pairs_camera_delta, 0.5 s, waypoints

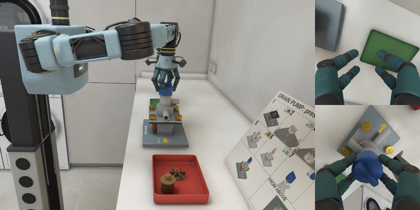R 34 -67 956, -4 94 33, -71 21 -68, 37, tips 19 -27 130, 19 26 131, -19 26 131, -19 -27 131. L 22 -105 1193, -4 94 33, -38 -32 87, 33, tips 18 24 131, 19 -24 131, -19 -23 131, -19 24 131. Base. Camera 463, 4 -94 -34

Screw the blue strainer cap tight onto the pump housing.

R: rotation rx=-2.4 ry=+57.5 rz=+19.9 grip=-16 thumb thumb_x=+0 thumb_y=+23 thumb_z=-9 index index_x=+0 index_y=-37 index_z=-18 middle middle_x=+0 middle_y=-37 middle_z=-18 ring ring_x=+0 ring_y=+37 ring_z=-18 | L: position x=-1 y=+0 z=+0 rotation rx=+0.5 ry=-0.1 rz=+0.2 grip=+1 index index_x=+0 index_y=-1 index_z=+0 middle middle_x=+0 middle_y=+0 middle_z=+0 ring ring_x=+0 ring_y=+0 ring_z=+0 | base forward=+0 left=+0 turn_left=+0.0
